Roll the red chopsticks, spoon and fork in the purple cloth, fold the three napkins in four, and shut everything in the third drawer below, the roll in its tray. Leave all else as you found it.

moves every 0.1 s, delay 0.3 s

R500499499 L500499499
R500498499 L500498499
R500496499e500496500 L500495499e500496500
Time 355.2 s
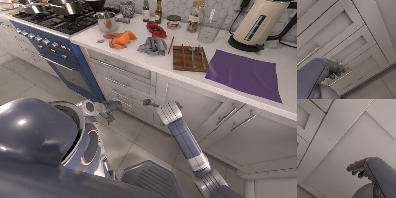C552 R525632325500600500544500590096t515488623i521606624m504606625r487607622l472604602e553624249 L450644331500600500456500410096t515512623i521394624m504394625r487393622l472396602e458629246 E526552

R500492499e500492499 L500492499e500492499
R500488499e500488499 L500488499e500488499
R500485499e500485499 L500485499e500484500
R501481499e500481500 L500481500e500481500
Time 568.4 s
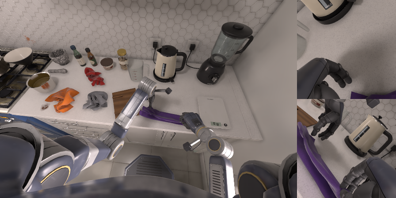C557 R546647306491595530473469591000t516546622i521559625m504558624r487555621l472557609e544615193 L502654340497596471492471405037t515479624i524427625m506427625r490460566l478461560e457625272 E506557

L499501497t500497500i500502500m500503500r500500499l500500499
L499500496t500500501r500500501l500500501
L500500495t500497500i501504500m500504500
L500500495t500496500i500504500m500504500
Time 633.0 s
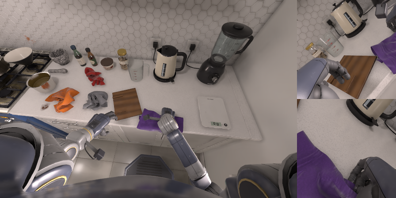C557 R521664317500600499523501597019t517523606i517570608m506544575r490540566l479539559e554628225 L451635297510597524461525411060t515491624i524416625m506416625r490460566l479461559e405581192 E506557

R500502499i500495500
Ri501495500
R500501499i501495500
Ri500495500
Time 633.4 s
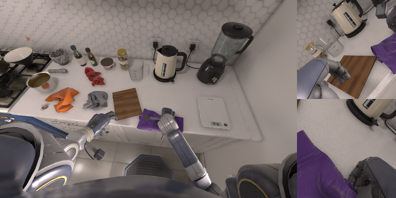C557 R521664317499600500524500597019t516520606i518564608m506544575r490540566l479539559e554628225 L451635297510597524461525411060t515491624i524416625m506416625r490460566l479461559e405581192 E506557

Ri500495500
Ri500495500
Ri500495500
Ri500495500
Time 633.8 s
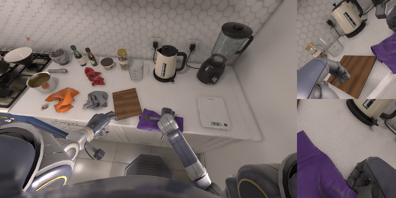C557 R521664318499600500524500597017t516519606i518559608m506544575r490540566l479539559e554628225 L451635297510597524461525411060t515491624i524416625m506416625r490460566l479461559e405581192 E506557

Ri500495499
Ri501495499
Ri501495499
Ri501496499
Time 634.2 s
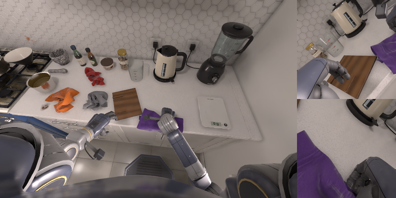C557 R521664318499600500524500597015t516519606i519553608m506544574r490540566l479539559e554628225 L451635297510597524461525411060t515491624i524416625m506416625r490460566l479461559e405581192 E506557

Rt501502500i500499499
Rt501505499i500497498m500500498r500500499l500500499
Rt501508499i501495497m500500497r500500497l500500497
Rm500500497
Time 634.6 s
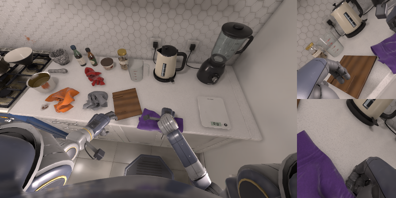C557 R521664317499600500524501597013t516519606i520550608m506544575r490540566l479539559e554628225 L451635297510597524461526411060t515491624i524416625m506416625r490460566l479461559e405581192 E506557

Rt500506499i501493496m500500497r500500497l501500497
Rt500505498i500492495m500500497r500500497
Ri501491495m500500497l501501498
Rt500505498m500500497r500500497l500500498
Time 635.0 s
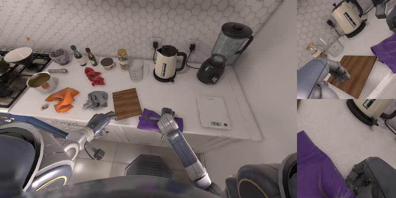C557 R521664317499600499523501597008t517525606i520551608m506544571r490540563l479539557e554628225 L451635297510597524461526411060t515491624i524416625m506416625r490460566l479461559e405581192 E506557

R501501500i500491494m500500497l500500498
Ri502490494m500500497r500501497l500500498
Rm500500497l500501498
Rm500500497
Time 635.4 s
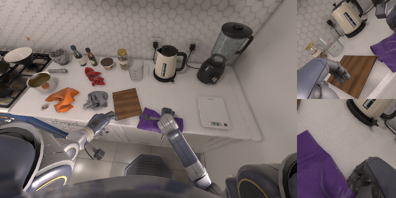C557 R521664317499600500523500597007t517526607i519552609m506544568r490540560l479540554e555628225 L451635297510597524461526411060t515491624i524416625m506416625r490460566l479461559e405581192 E506557

Rt501505497m500501498r500501499l500501499
hold
hold
Rr499501499l500501499
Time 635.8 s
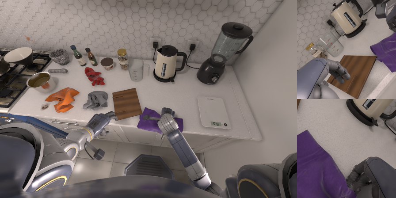C557 R521664318499600500523500597006t517527607i520552609m506544564r490541558l479540552e554628225 L451635297510597524461526411060t515491624i524416625m506416625r490460566l479461559e405581192 E506557

hold
R501500500
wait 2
R501499500
R501497499
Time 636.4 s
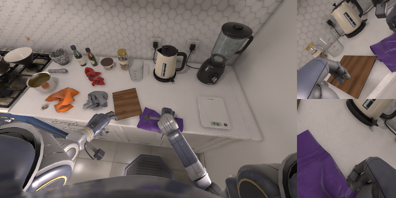C557 R521663317499600499523501597006t518527608i520552610m506545563r490542556l478542551e554628225 L451635297510597524461526411060t515491624i524416625m506416625r490460566l479461559e405581192 E506557

R501496500
R500496500
R500496500
R500496499
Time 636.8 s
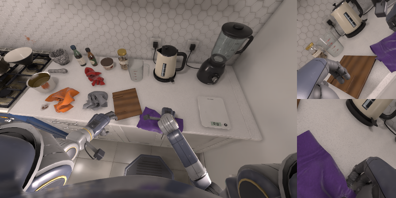C557 R521663317500600499523501597006t518527608i520552610m506545563r490542556l478542551e554628225 L451635297510597524461525411060t515491624i524416625m506416625r490460566l479461559e405581192 E506557

R501497499
hold
hold
hold
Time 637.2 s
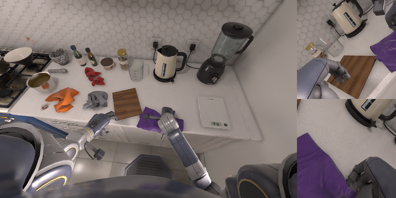C557 R521661317500600499523501597006t518527608i520552610m506545563r490542556l478542551e554628226 L451635297510597524461525411060t515491624i524416625m506416625r490460566l479461559e405581192 E506557

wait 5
R500498500
R501498501
R502497502
R503496503
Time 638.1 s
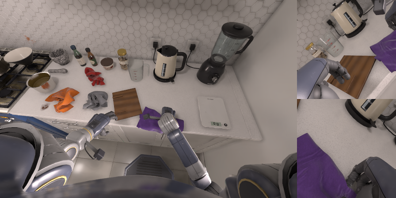C557 R521661317500600499523501597006t518527608i520552610m506545563r490542556l478542551e554628226 L451635297510597524461525411060t515491624i524416625m506416625r490460566l479461559e405581192 E506557

R502495503
R502495503
R503495504
R503495505
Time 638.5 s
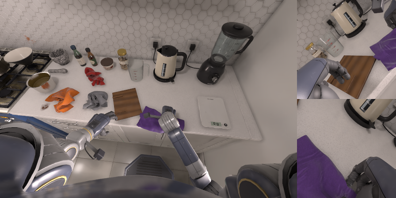C557 R522660319500600500523501597006t518527608i520552610m506545563r490542556l478542551e554629227 L451635297510597524461525411060t515491624i524416625m506416625r490460566l479461559e405581192 E506557

R503494506
R503494507
R504494507
R504494507
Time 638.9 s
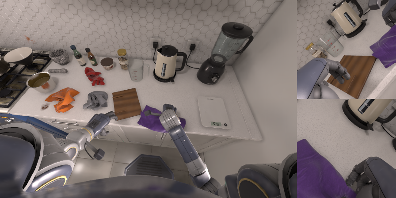C557 R523658321500600500523501597006t518527608i520552610m506545563r490542556l478542551e554629229 L451635297510597524461525411060t515491624i524416625m506416625r490460566l479461559e405581192 E506557

R504494508
R504494509
R504494508
R503494507
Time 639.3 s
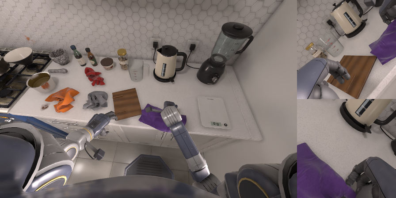C557 R524655324500600499523501597006t518527608i520552610m506545563r490542556l478542551e554629232 L451635297510597524461525411060t515491624i524416625m506416625r490460566l479461559e405581192 E506557

R502496504
R502497503
hold
hold
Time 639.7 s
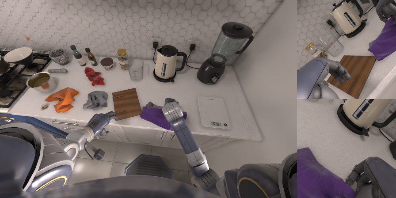C557 R526653328500600499523501597006t518527608i520552610m506545563r490542556l478542551e554629237 L451635297510597524461525411060t515491624i524416625m506416625r490460566l479461559e405581192 E506557

hold
hold
hold
hold
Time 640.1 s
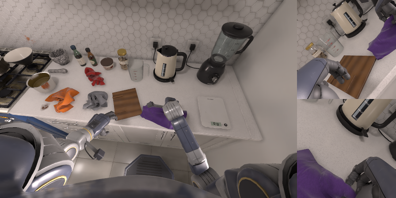C557 R526653328500600499523501597006t518527608i520552610m506545563r490542556l478542551e554629238 L451635297510597524461525411060t515491624i524416625m506416625r490460566l479461559e405581192 E506557

hold
Le505503498
Le515508494
Le522513492
Le526515492
Le529515492
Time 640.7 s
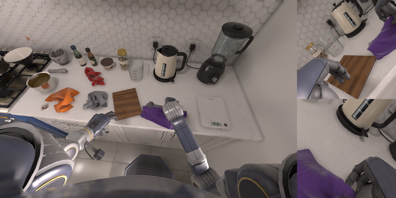C557 R526653328500600499523501597006t518527608i520552610m506545563r490542556l478542551e554629238 L451635297510597523461525411060t515491624i524416625m506416625r490460566l479461559e406581191 E506557

Le531515494
Le532515495
Le534516497
Le535516499
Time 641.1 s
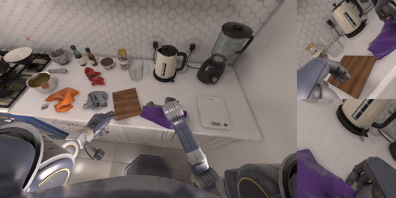C557 R526653328500600500523501597006t518527608i520552610m506545563r490542556l478542551e554629238 L451635297510597524461526411060t515491624i524416625m506416625r490460566l479461559e417587187 E506557

Le536515502
Le536514504
Le536514506
Le536513508
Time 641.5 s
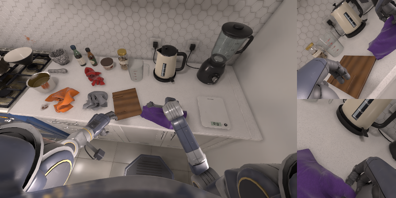C557 R526653328500600499523501597006t518527608i520552610m506545563r490542556l478542551e554629238 L451635297510597524461526411060t515491624i524416625m506416625r490460566l479461559e432593186 E506557

Le535512510
Le535511512
L500500500500501500500e525511513
L501499503500503499500e507512512
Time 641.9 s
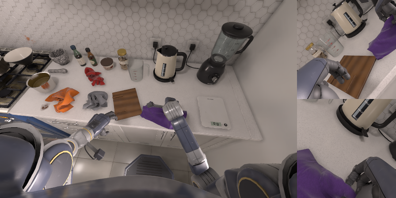C557 R526653328500600499523501597006t518527608i520552610m506545563r490542556l478542551e554629238 L451635297509597524461526411060t515491624i524416625m506416625r490460566l479461559e448599188 E506557

L501499507501506499500
L501499512502509498500
L501499517502511497500
L502498521503514497500
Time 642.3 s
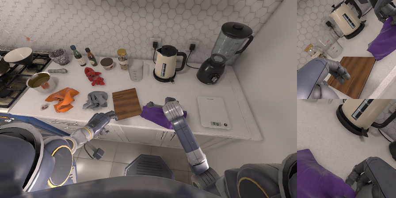C557 R526653328500600500523501597006t518527608i520552610m506545563r490542556l478542551e553630238 L451635298511597524459526413060t515491624i524416625m506416625r490460566l479461559e457604193 E506557

L503497523504516497500
L503497524503516497500
L503498524503515497500
L503498523504516497500
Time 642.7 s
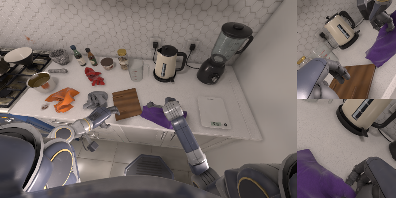C557 R526653328500600499523501597006t518527608i520552610m506545563r490542556l478542551e554629238 L452634307519595525444531423060t515491624i524416625m506416625r490460566l479461559e451616205 E506557

L504498523504516497500
L506499525503515496500
L509502527503515496500
L512506529502516496500
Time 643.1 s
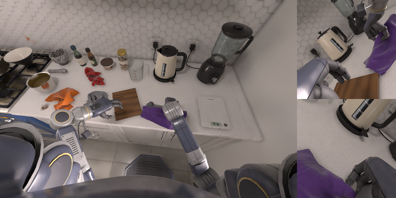C557 R526653328500600499523501597006t518527608i520552610m506545563r490542556l478542551e554629237 L454633318531592524428539443060t515491624i524416625m506416625r490460566l479461559e449628233 E506557

L515509532502516495500
L517511534502515494500
L519512534502515494500
L520512534502515494500
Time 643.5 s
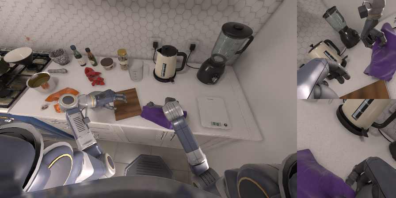C557 R526653328500600499523501597006t518527608i520552610m506545563r490542556l478542551e554629237 L459635330541589519420545460060t515491624i524416625m506416625r490460566l479461559e450629250 E506557

L520513535502515494500
L520513535502515495500
L518512532502514495500
L516511528501512495500
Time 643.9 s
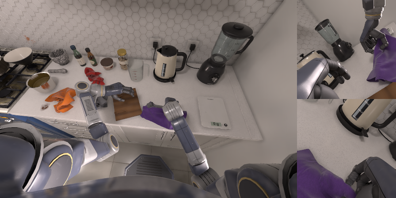C557 R526653328500600499523501597006t518527608i520552610m506545563r490542556l478542551e554629237 L467640345553584510418554481060t515491624i524416625m506416625r490460566l479461559e452626270 E506557

L513508521501509496500
L509505513501506498500
L505503506
hold
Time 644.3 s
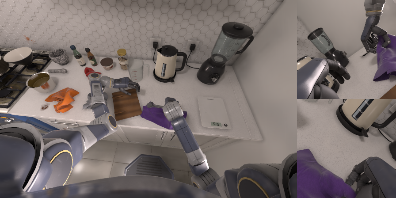C557 R526653328500600499523501597006t518527608i520552610m506545563r490542556l478542551e554629236 L475645358560580500420560498060t515491624i524416625m506416625r490460566l479461559e450617289 E506557

L501499499500500500500
hold
hold
hold
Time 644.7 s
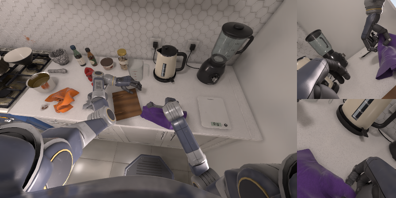C557 R526653328500600499523501597006t518527608i520552610m506545563r490542556l478542551e554629236 L477647361561579498421561502060t515491624i524416625m506416625r490460566l479461559e448612295 E506557

R500499499501500502500
R500499499501500503500
R501499499502500506500
R502499499502500508500
R502499499503500510500
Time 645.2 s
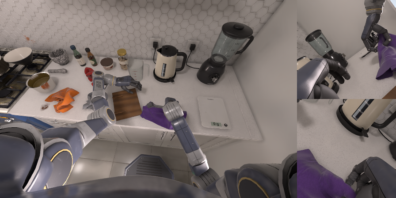C557 R526653328499600500523500597006t518527608i520552610m506545563r490542556l478542551e554629236 L477647361561579498421561502060t515491624i524416625m506416625r490460566l479461559e448612295 E506557

R501499500503500511500
R501500499503500511500
R502499499503501511500
R501500499503500511500
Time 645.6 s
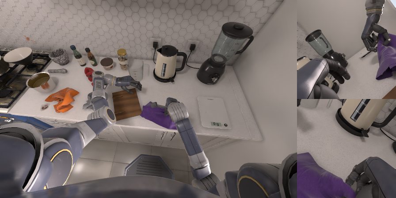C557 R526653328488599503523500597006t519527608i520552610m506545563r490542556l478542551e553629232 L477647361561579498421561502060t515491624i524416625m506416625r490460566l479461559e448612295 E506557

R501500500503500510500
R501500499502500509500
R501500499502500509500
R501500500502500509500
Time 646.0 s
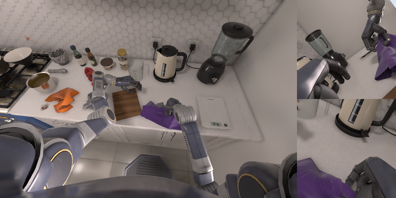C557 R525653328472596507524500597006t519527608i520552610m506545563r490542556l478542551e552629226 L477647361561579498421561502060t515491624i524416625m506416625r490460566l479461559e448612295 E506557

R502499500502500509500
R502499499502500509500
R501500499503500509500
R501500500503500509500
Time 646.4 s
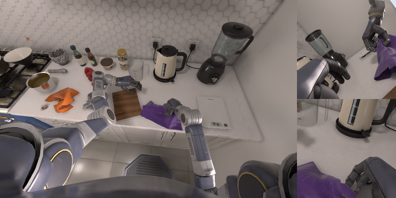C557 R525653329459591510524500597006t519527608i520552610m506545563r490542556l478542551e551628223 L477647361561579498421561502060t515491624i524416625m506416625r490460566l479461559e448612295 E506557

R502499500502500508500
R501499500502500508500
R501500500502500508500
R501500499501500506500
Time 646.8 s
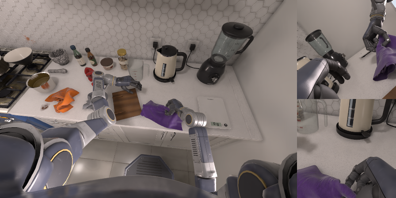C557 R525653329447584513524500597006t519527608i520552610m506545563r490542556l478542551e549627220 L477646361561579498421561502060t515491624i524416625m506416625r490460566l479461559e448612295 E506557

R501499499501500503500
R500499499501500502500
hold
R501499499500500500500
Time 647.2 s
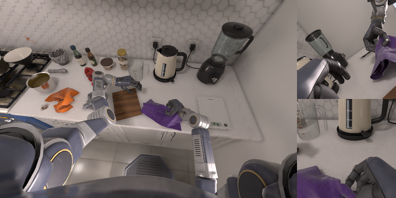C557 R525652330438577515524500597006t519527608i520552610m506545563r490542556l478542551e548627219 L477647361561579498421561502060t515491624i524416625m506416625r490460566l479461559e448612295 E506557

hold
R500499499
hold
hold
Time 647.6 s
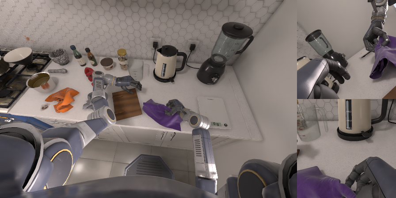C557 R525652330437576515524500597006t519527608i520552610m506545563r490542556l478542551e548627219 L477647361561579498421561502060t515491624i524416625m506416625r490460566l479461559e448612295 E506557

hold
hold
hold
hold
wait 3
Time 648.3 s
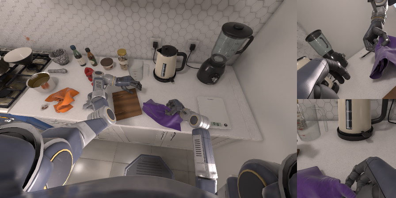C557 R525652330437577515524500597006t519527608i520552610m506545563r490542556l478542551e548627219 L477647361561579498421561502060t515491624i524416625m506416625r490460566l479461559e448612295 E506557

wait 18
R501498499 L499499498
R501497500 L497499498
R501494502500499501500 L495499499
R501492503500498501500 L493498499
R502490504501498501500 L490498498
R502489504501498501500 L489498498
R503488504500497501500 L489498498
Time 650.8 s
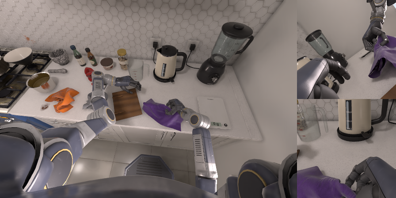C557 R526651330437576515523500597006t519527608i520552610m506545563r490542556l478542551e548627220 L476646361561579498421561502060t515491624i524416625m506416625r490460566l479461559e447612296 E506557

R503488504500497501500 L489498498
R502488505500498501500 L489498498
R502490506500498501500 L490498498
R503490508500497501500 L491497498501500499500
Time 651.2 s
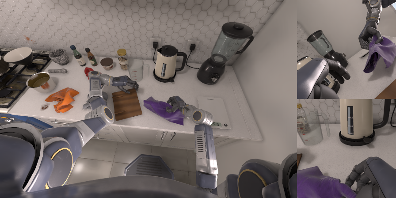C557 R527646333435575512519500598006t519527608i520552610m506545563r490542556l478542551e549628226 L471646361561579498421561502060t515491624i524416625m506416625r490460566l479461559e444611296 E506557

R503491509500497501500 L493497498
R503492509501498501500 L494498498500499498500
R503493510501498501500 L494498498500499498500
R504493510500497501500 L494498497500499498500
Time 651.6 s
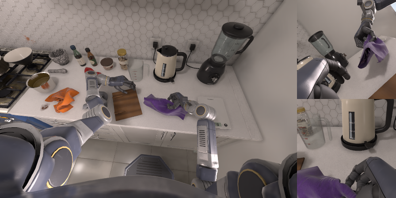C557 R527643335434575510516500599006t519527608i520552610m506545563r490542556l478542551e550629230 L467645360562579498421562502060t515491624i524416625m506416625r490460566l479461559e443611297 E506557

R504493510500497501500 L494498497500499498500
R503492510500497501500 L495498498500499498500
R503493510500497500500 L495497498500499498500
R503494509 L495497498
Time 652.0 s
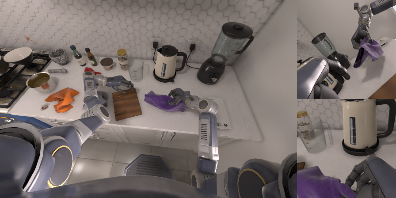C557 R529640340433574508512500599006t519527608i520552610m506545563r490542556l478542551e552629237 L464644360564577499423564501060t515491624i524416625m506416625r490460566l479461559e441611297 E506557

R502494507501498500500 L496498498501500499500
R501496505 L497499498501500499500
R501497503500499501500 L498499498
hold
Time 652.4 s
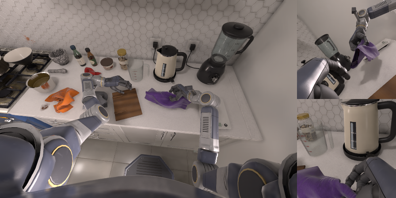C557 R530637345432574505508500600006t519527608i520552610m506545563r490542556l478542551e554629244 L462644359566575500425566500060t515491624i524416625m506416625r490460566l479461559e440611296 E506557

hold
hold
hold
hold
